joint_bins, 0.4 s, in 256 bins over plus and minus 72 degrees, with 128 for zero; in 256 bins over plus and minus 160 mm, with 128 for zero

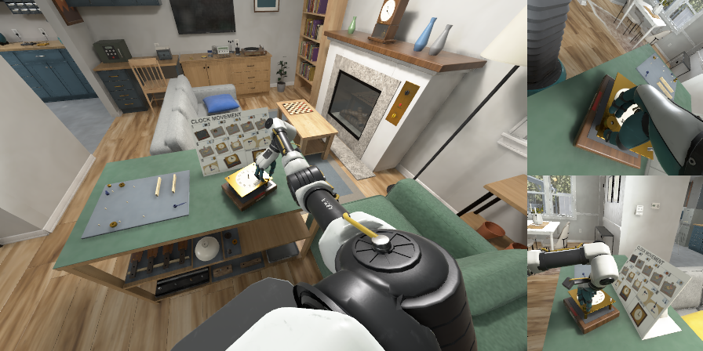R joints 50 28 46 55 -107 -100, 515 -391 100, 1 1 -100, 2 100 1, 29, tips 15 24 125, 24 69 125, 6 69 126, -10 41 65, -21 39 59. Torso joints 444. Base. Head -35 46. Camera 60 -52 698, 56 -40 -72, -58 -81 0

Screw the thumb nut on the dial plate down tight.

128 128 127 128 128 128 78 128 128 128 128 128 128 128 128 128 128 128 128 128 128 128 128 128 128 128 128 128
